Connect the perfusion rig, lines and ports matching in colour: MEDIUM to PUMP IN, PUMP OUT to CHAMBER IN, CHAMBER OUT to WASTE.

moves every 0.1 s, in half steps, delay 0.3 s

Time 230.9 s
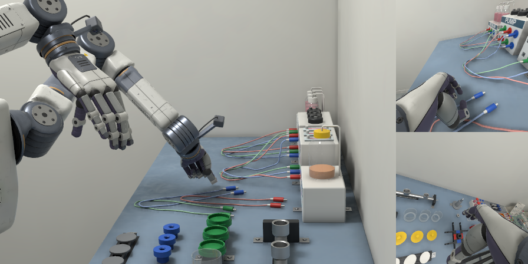C515 R455572510500600500578500438096t515488623i521606624m504606625r487607622l472604602e385541461 L502651674542590507517500401006t517468607i518438608m506457574r490459566l479461559e427559674

L508522501
hold
hold
L500502500t500495500i501505500
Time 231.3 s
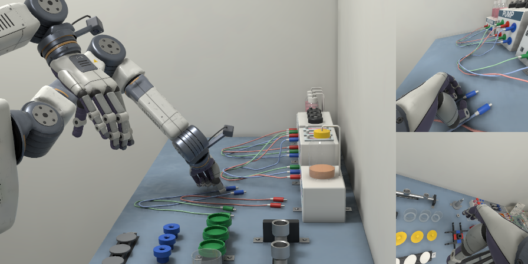C515 R455572511500600500578500438096t515488623i521606624m504606625r487607622l472604602e385541461 L507658675542591507516500401006t517468607i518438608m506457574r490459566l479461559e433564673

hold
Li500505500
L500502500i500505500
Li500505500
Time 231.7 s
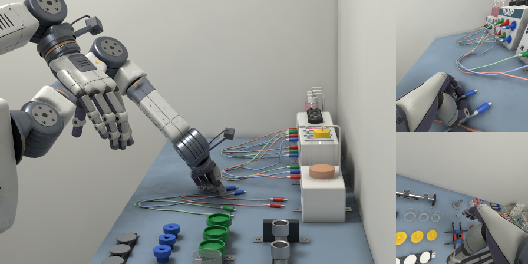C515 R455572510500600500578500438096t515488623i521606624m504606625r487607622l472604602e385541461 L507660675542591507517500401005t518468606i518438608m506457574r490459566l479461559e434564673

Lt500499500i501505500
Lt500502499i500501499
Lt500498498i501504498m500499499r500500499l500500499
Lt500495497i501506496m500500497r500500497l500500497
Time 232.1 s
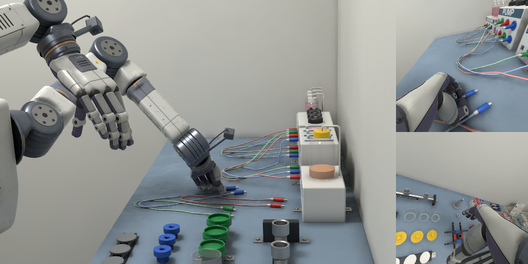C515 R455572510500600500578500438096t515488623i521606624m504606625r487607622l472604602e385541461 L507660675542591507517500401000t518463606i519445608m506457574r490459566l479461559e434564673

Lt500495498i501505498
Lt500498499i500502499m500500497r500500497
Lm500500497r500500497l500500498
Lm500500497l500500498
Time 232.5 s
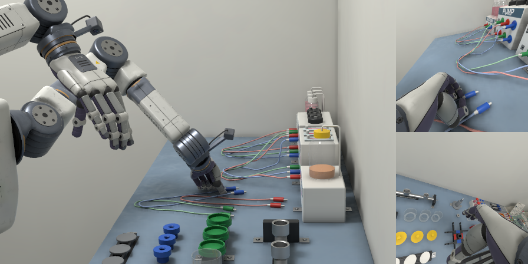C515 R455572511500600500578500438096t515488623i521606624m504606625r487607622l472604602e385541461 L507660675542591507517500401000t518463605i519447607m506457573r490459565l479460558e434564673

Lm500500497r500499498l500499498
hold
L500496500
L500478504
L501454508r500500499
